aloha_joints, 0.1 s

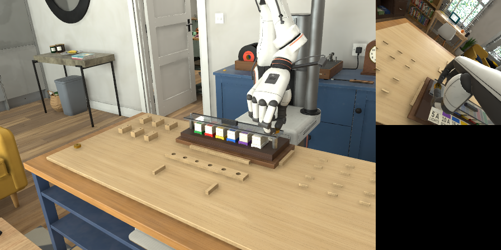R joints -35 -8 125 -47 44 49, 499 231 943, 0 0 -100, 100 -3 0, 7, tips 25 45 154, 26 85 156, 9 62 97, -14 57 87, -30 57 79. Torso joints 407. Base. Camera 1372 618 1358, -71 -60 -37, -62 78 -7
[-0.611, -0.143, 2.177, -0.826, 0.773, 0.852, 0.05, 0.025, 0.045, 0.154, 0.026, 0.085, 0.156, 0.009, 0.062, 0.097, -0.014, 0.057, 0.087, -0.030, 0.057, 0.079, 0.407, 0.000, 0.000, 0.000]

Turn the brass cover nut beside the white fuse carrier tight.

[-0.664, -0.104, 2.141, -0.952, 0.926, 1.058, 0.00, 0.025, 0.051, 0.153, 0.026, 0.079, 0.154, 0.009, 0.062, 0.094, -0.014, 0.058, 0.083, -0.030, 0.058, 0.076, 0.407, 0.000, 0.000, 0.000]
